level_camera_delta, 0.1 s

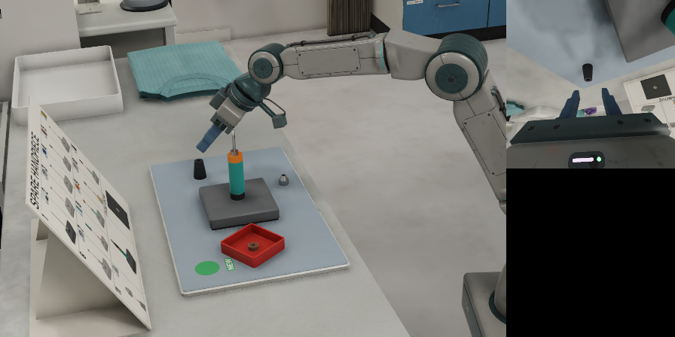R -133 750 1561, -61 77 16, -26 -1 -97, 42. Base. Camera 852, -2 47 88, 100 5 0

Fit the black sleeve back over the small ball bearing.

R484517509500500501500 B500500500
